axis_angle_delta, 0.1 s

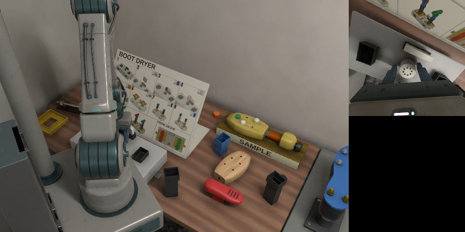R 194 284 84, 1 0 -100, 84 -53 0, 54. Base. Camera -78 -620 1059, 36 64 -68, 87 -49 1

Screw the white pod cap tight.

position: 0.0 0.0 0.0; rotation: 0.00 0.00 1.00 25.7
base: 0.0 0.0 0.0
